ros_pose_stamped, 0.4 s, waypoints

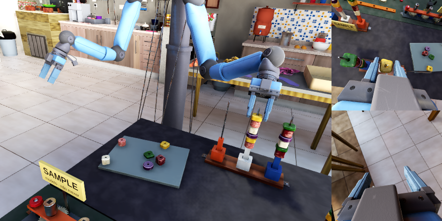R 651 -215 188, 58 0 -82, 0 -100 0, 94. L 341 712 233, 62 17 -76, 26 -97 0, 43. Base. Camera 1034 890 536, -69 -58 -43, -66 75 6
right_pose: {position: {x: 0.6514, y: -0.2146, z: 0.1881}, orientation: {x: -0.953, y: 0.001, z: -0.302, w: 0.001}}
right_gripper: {position: 0.0940}
left_pose: {position: {x: 0.3413, y: 0.7124, z: 0.2332}, orientation: {x: -0.931, y: -0.122, z: -0.341, w: 0.046}}
left_gripper: {position: 0.0428}
base: {forward: 0.0000, left: 0.0000, turn_left: 0.000}

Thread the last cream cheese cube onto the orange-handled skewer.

right_pose: {position: {x: 0.6512, y: -0.2151, z: 0.1882}, orientation: {x: -0.953, y: 0.001, z: -0.302, w: 0.002}}
left_pose: {position: {x: 0.3364, y: 0.7056, z: 0.2760}, orientation: {x: -0.933, y: -0.115, z: -0.339, w: 0.043}}
